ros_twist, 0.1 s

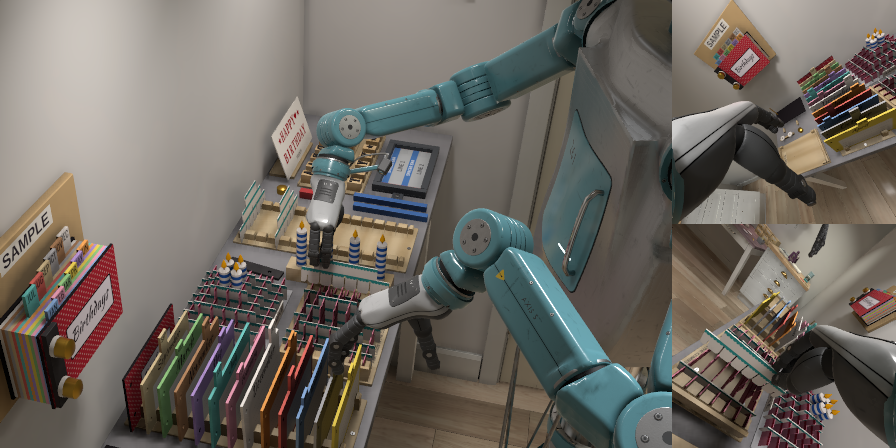R 471 -156 128, 8 11 -99, 26 96 13, 0, tips 15 40 124, 24 52 125, 7 53 125. L 390 230 267, 0 0 -100, -100 0 0, 96, tips 15 12 123, 21 -106 124, 4 -106 125. Base. Camera 480 1007 1016, -2 -82 -57, -100 0 3

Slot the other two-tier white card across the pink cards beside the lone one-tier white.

right_twist: {linear: {x: 0.002, y: -0.003, z: -0.021}, angular: {x: 0.00, y: 0.00, z: 0.00}}
right_gripper: {position: 0.000}
right_thumb: {thumb_x: 0.000, thumb_y: 0.000, thumb_z: 0.000}
right_index: {index_x: 0.000, index_y: 0.000, index_z: 0.000}
right_middle: {middle_x: 0.000, middle_y: 0.000, middle_z: 0.000}
left_twist: {linear: {x: 0.000, y: 0.000, z: 0.000}, angular: {x: 0.00, y: 0.00, z: 0.00}}
left_gripper: {position: 0.096}
left_thumb: {thumb_x: 0.000, thumb_y: 0.000, thumb_z: 0.000}
left_index: {index_x: 0.000, index_y: 0.000, index_z: 0.000}
left_middle: {middle_x: 0.000, middle_y: 0.000, middle_z: 0.000}
cmd_vel: {linear: {x: 0.000, y: 0.000}, angular: {z: 0.00}}
